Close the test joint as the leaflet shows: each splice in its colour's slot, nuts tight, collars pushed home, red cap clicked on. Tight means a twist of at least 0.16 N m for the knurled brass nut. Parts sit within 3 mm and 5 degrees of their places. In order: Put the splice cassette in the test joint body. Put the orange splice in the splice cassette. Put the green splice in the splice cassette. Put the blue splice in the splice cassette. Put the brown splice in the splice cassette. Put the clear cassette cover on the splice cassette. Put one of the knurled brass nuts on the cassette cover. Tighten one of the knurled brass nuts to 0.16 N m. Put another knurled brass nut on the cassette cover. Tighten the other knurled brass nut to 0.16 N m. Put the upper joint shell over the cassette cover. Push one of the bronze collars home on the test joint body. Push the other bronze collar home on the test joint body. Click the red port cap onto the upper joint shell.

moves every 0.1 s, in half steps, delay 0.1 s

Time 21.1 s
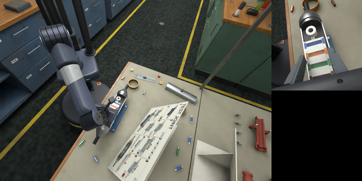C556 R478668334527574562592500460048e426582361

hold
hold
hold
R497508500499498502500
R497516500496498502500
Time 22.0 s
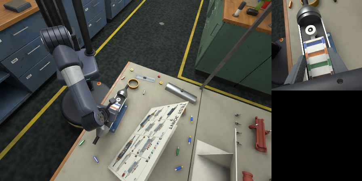C556 R478672335526575561592500461048e427583361

R499510502
R499506502
hold
hold
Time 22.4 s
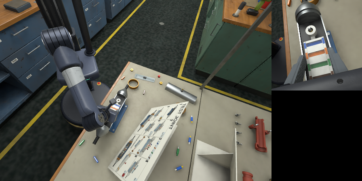C556 R478674335525576560592500461048e427584360

hold
R499500502500500500508
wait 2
R500498500
hold
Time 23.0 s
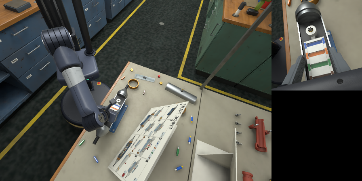C556 R478674335525576561592500461054e427584360

hold
R499476502498502499500
R497454508498504499500
R486450524500510497500
R478466544502514497500
R477474558502518497500
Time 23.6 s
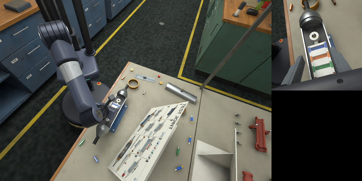C556 R476667338529575559590499456056e422575367

R478480567501520498500
R482488575503520500503
R486494578503518500500
R490504587503518500500
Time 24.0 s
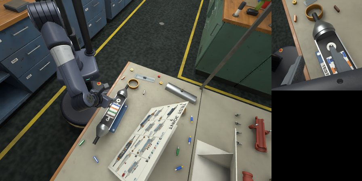C556 R472663353539574555583499444059e416565379

R494510592503516502500
R501518595502514504500
R507524597502510504500
R513530597502506504500
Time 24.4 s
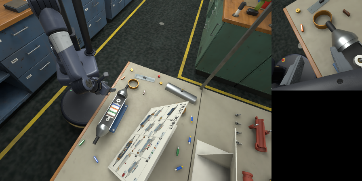C556 R471667373543574551575501434059e414559390

R521534593501504506500
R529538589498500506500
R537538585493496505500
R546538577492494504500
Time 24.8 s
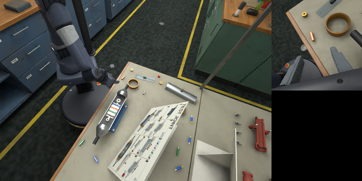C556 R476675393541577550574504433059e420559396

R551534568490494503500
R549528551492496501500
R540518534494498498500
R525510517497498498500
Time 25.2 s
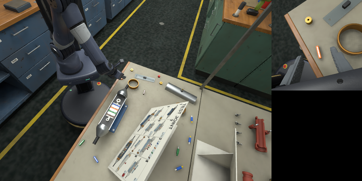C556 R487682406537581546577501436059e429561400

hold
hold
hold
hold
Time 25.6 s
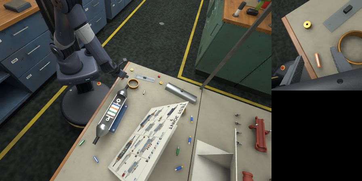C556 R489683408538581545577500436059e430561400

hold
R497498498
hold
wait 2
R495522506500502500470
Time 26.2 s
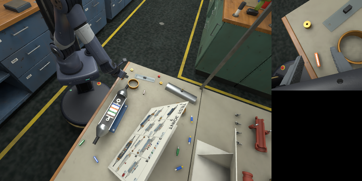C556 R489682407538581546577500436059e430561400

R493544509
R494546508
R498534503
R497518500
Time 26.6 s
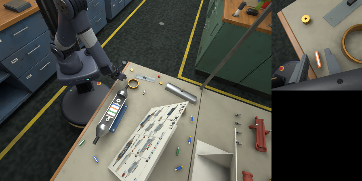C556 R488691409538581545577500436029e437566397

hold
hold
R499498502498500499478
hold
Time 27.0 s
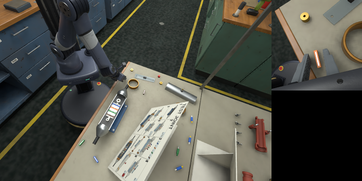C556 R488692409538581545577500436024e437566397

hold
hold
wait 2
R498498499500500500497
R497492500
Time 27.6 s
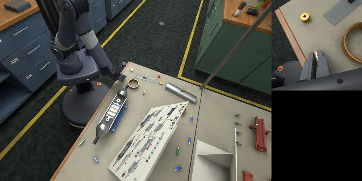C556 R488692409538581545577499436007e437566397

R497482500
R497468500
R498458499
R498462499
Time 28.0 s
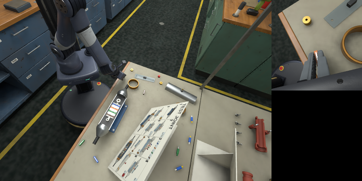C556 R488686409538581545576499436007e432563400

R497470500
R497484500
hold
hold
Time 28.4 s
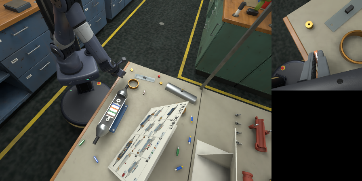C556 R488682409538581545576499436007e429561402

R498478486498510499500
R499456469495520496500
R495442455492528494500
R495438445491534493500
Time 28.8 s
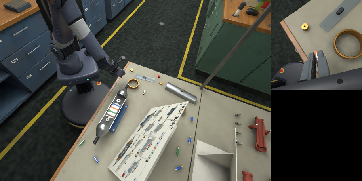C556 R488674403546581536567495426007e420556405

R493440438492536494500
R494448434495536493500
R493454428495536493500
R492462427497536495500
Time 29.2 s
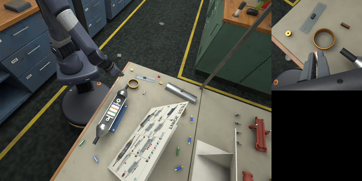C556 R487663389557580519545489411007e408552410

R491468424498538496500
R492474423500538497500
R489482420501538498500
R488490419501538498500
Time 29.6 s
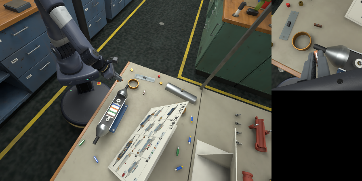C556 R485657372562578502517488402007e404552411

R486498418503538500500
R486504418506538499500
R486512418507536501500
R486520418507536501500
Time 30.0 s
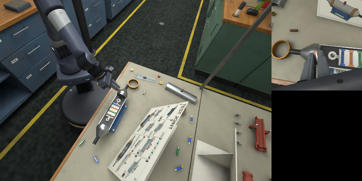C556 R482658354561579488490492401007e406553406

R488528419509536502500
R487534426509534502500
R487534439507528501500
R489528456507522501500
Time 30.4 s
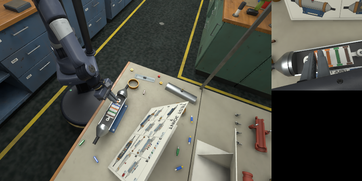C556 R480665338556580479466499406007e412556396

R495514478504512501500
hold
R497500500
hold
hold
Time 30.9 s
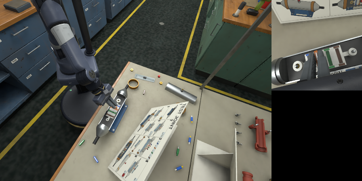C556 R480667335554581477461500408007e413557393

hold
hold
R499498502
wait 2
R498504503502500504500
R498510503503502510500
R499512502504502511500
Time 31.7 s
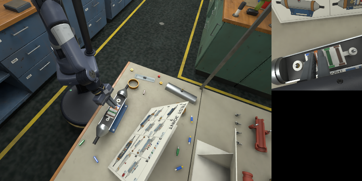C556 R480668335552582478461500408007e414558393

R497510500505500509500
R497512500504500508500
R497514500502500507500
R499512502
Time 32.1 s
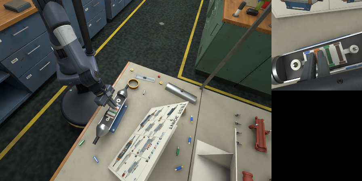C556 R479671335546586480460500408007e416559392

R500508500
R501504498
R505500497
R506498499498500493500
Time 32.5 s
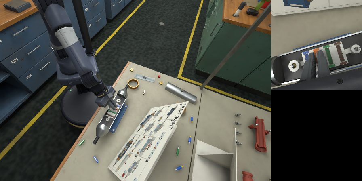C556 R480673335545587480460500408007e417560391

R502500501494500488500
R499502502494500485500
R499504502494500488500
R497502500496500492500
